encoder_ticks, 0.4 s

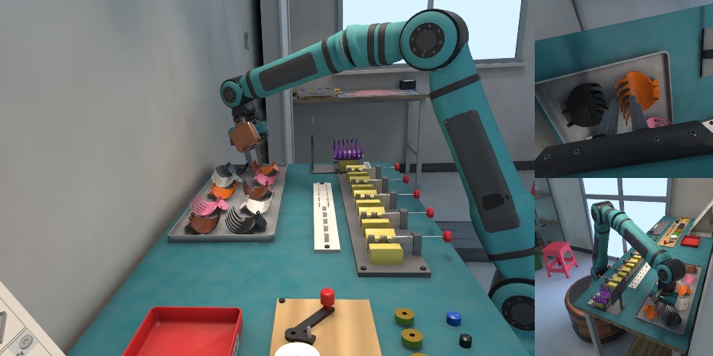R joints 53 18 88 -6 81 -118, 488 -605 37, -16 4 -99, -90 40 16, 20. Camera 826 580 365, -29 -91 -29, -95 32 -5
2651,2251,3054,1980,2967,708,20

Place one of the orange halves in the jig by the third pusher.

2651,2251,3054,1980,2968,708,3
